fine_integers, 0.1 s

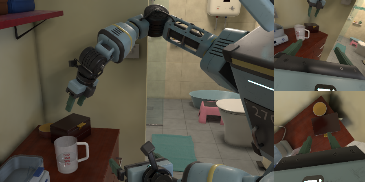R 594 -481 960, 27 -38 -88, -80 -60 1, 53. L 508 -127 919, 2 -98 -18, -100 -1 -4, 110. Camera 765 470 1354, -38 -86 -34, -91 40 1
59366,-48117,95964,25507,-12671,6281,5317,50836,-12739,91949,13316,-13599,11589,11000

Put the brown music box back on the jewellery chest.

done
